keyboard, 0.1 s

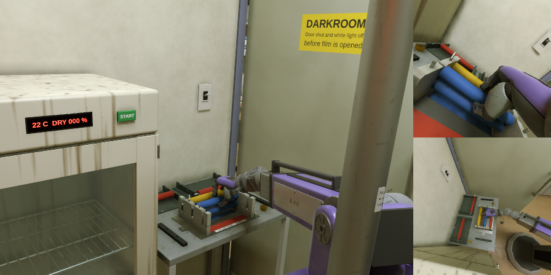R 67 581 1239, -28 92 28, -59 -39 71, 22, tips 15 25 122, 23 62 123, 6 62 122, -8 28 64, -17 31 56. Base. Camera 652, 1 26 96, 100 -5 0

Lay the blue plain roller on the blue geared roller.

> f1 x14
